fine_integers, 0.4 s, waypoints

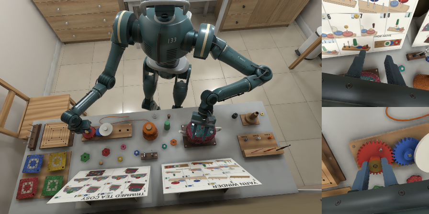R 571 -355 74, 0 0 -100, -34 94 0, 25. L 485 293 230, 71 1 -71, 1 -100 -1, 40. Base. Camera 756 190 1052, -42 -13 -90, -26 96 -2
57072,-35514,7412,-5459,30932,24,2510,48512,29349,23044,-28950,-70,-11991,3982,0,0,0

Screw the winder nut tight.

56952,-35437,7423,2838,31370,-31,87,48470,29369,23021,-28952,-72,-11999,3982,-24,14,0
